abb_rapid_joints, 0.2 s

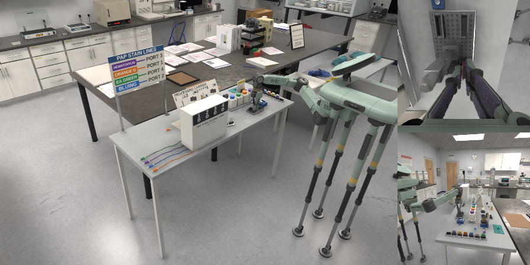R joints 30 104 -77 94 106 -101 -26, 712 167 949, 0 0 -100, -100 -5 0, 7. Torso joints 600. Base. Camera -598 1728 2023, 66 -50 -55, -61 -79 -1
MoveAbsJ [30.1,104.4,-77.4,93.9,105.6,-100.9,-26.1], vmax, fine, tool0;
g_MoveTo 6.7;
Set_torso [600.1];
Set_base [0.0,0.0,0.0];

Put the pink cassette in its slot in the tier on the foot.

MoveAbsJ [30.1,104.4,-77.4,93.9,105.5,-100.9,-26.2], vmax, fine, tool0;
g_MoveTo 15.5;
